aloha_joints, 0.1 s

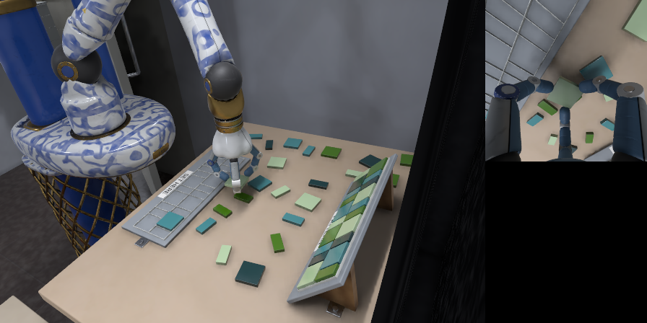R joints -30 40 -30 116 36 35 -31, 462 43 37, -2 1 -100, 99 10 -2, 45, tips 0 -30 137, 28 14 134, -28 13 133. Torso joints 595. Base. Camera 865 -470 523, -50 67 -55, 84 53 -12
[-0.532, 0.698, -0.527, 2.031, 0.633, 0.604, -0.542, 0.32, 0.000, -0.030, 0.137, 0.028, 0.014, 0.134, -0.028, 0.013, 0.133, 0.595, 0.000, 0.000, 0.000]

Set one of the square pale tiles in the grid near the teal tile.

[-0.452, 0.642, -0.536, 2.171, 0.659, 0.542, -0.651, 0.21, 0.000, -0.029, 0.137, 0.019, 0.012, 0.131, -0.019, 0.012, 0.130, 0.595, 0.000, 0.000, 0.000]
